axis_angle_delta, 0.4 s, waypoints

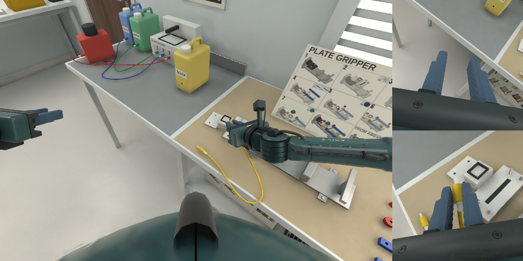R 546 -120 126, 82 30 -49, 35 -94 1, 14. L 433 340 278, 84 -17 -52, -18 -98 3, 29. Base. Head 0 48. Camera 108 0 582, 67 0 -74, 0 -100 0

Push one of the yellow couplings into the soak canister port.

right position: 1.7 -6.5 3.0; rotation: 0.01 0.48 -0.88 5.0; gripper: 0.0
left position: 0.0 0.0 0.0
base: 0.0 0.0 0.0
